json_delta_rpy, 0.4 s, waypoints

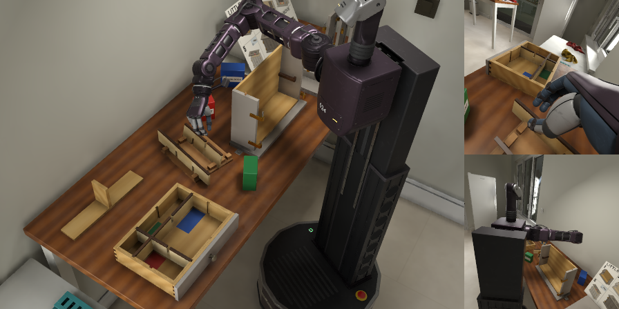R 405 -259 170, -13 36 -92, 86 50 8, 17, tips 13 24 104, 20 54 105, 6 54 105, -8 33 56, -18 33 50. Base. Camera 960 910 1396, -34 -61 -72, -88 47 2

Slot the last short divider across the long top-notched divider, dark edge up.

{"arm": {"position": {"x": -13.4, "y": -60.0, "z": -9.3}, "rotation": {"roll": 0.1, "pitch": -0.5, "yaw": -15.8}, "grip": 0.22, "thumb": {"thumb_x": 0.0, "thumb_y": -0.6, "thumb_z": 0.1}, "index": {"index_x": 0.4, "index_y": 0.8, "index_z": 0.5}, "middle": {"middle_x": 0.0, "middle_y": -0.1, "middle_z": 0.0}, "ring": {"ring_x": 0.0, "ring_y": -0.2, "ring_z": -0.7}, "little": {"little_x": 0.6, "little_y": 0.0, "little_z": -0.7}}, "base": {"forward": 0.1, "left": 0.0, "turn_left": 0.0}}
